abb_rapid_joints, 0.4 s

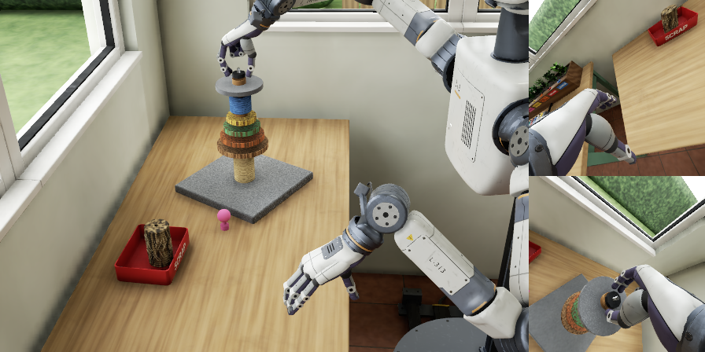R joints 131 56 -119 99 79 -77 65, 594 -350 344, -1 -1 -100, 91 -41 0, 40, tips 15 19 125, 24 74 126, 6 75 125, -10 41 63, -21 39 58. L joints 19 46 -3 126 42 -96 27, 492 320 162, 0 0 -100, -100 0 0, 96, tips 15 12 123, 21 -106 124, 4 -106 125, -13 -107 122, -28 -104 102. Torso joints 606. Base. Camera 658 1204 958, -7 -86 -51, -99 10 -3
T_ROB_R: MoveAbsJ [131.5,56.2,-119.2,98.7,79.4,-76.6,64.7], vmax, fine, tool0;
T_ROB_R: g_MoveTo 40.4;
T_ROB_R: Set_thumb [14.9,19.0,124.5];
T_ROB_R: Set_index [23.8,74.2,125.6];
T_ROB_R: Set_middle [6.2,74.5,125.2];
T_ROB_R: Set_ring [-9.7,40.8,63.2];
T_ROB_R: Set_little [-21.4,39.1,58.3];
T_ROB_L: MoveAbsJ [18.7,45.5,-2.9,125.6,41.6,-95.9,26.6], vmax, fine, tool0;
T_ROB_L: g_MoveTo 96.0;
T_ROB_L: Set_thumb [15.0,12.0,123.1];
T_ROB_L: Set_index [21.1,-105.7,124.2];
T_ROB_L: Set_middle [4.0,-106.2,125.3];
T_ROB_L: Set_ring [-12.6,-106.9,121.5];
T_ROB_L: Set_little [-28.2,-104.4,102.2];
Set_torso [605.6];
Set_base [0.0,0.0,0.0];

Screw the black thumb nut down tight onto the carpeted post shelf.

T_ROB_R: MoveAbsJ [124.0,63.4,-110.2,89.6,104.4,-63.9,0.6], vmax, fine, tool0;
T_ROB_R: g_MoveTo 40.6;
T_ROB_R: Set_thumb [15.1,19.1,124.5];
T_ROB_R: Set_index [23.8,74.1,125.7];
T_ROB_R: Set_middle [6.3,74.3,125.1];
T_ROB_R: Set_ring [-9.7,40.8,65.2];
T_ROB_R: Set_little [-21.4,39.1,59.2];
T_ROB_L: MoveAbsJ [18.7,45.5,-3.0,125.5,41.5,-95.9,26.5], vmax, fine, tool0;
Set_base [0.0,-0.1,0.0];
